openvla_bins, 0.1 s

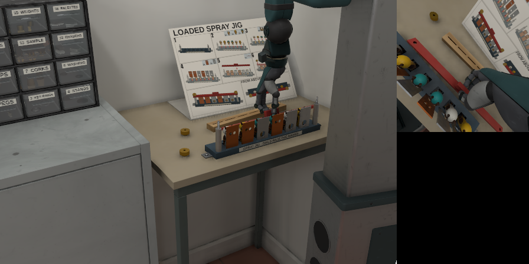R 231 -60 1289, 36 93 -9, -45 25 85, 7, tips 19 56 115, 23 77 103, 5 78 108. Base. Camera 551, -2 -91 -42

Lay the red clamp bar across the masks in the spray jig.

128 122 121 135 130 132 0 128 128 128 128 128 128 128 128 128 128 128 128
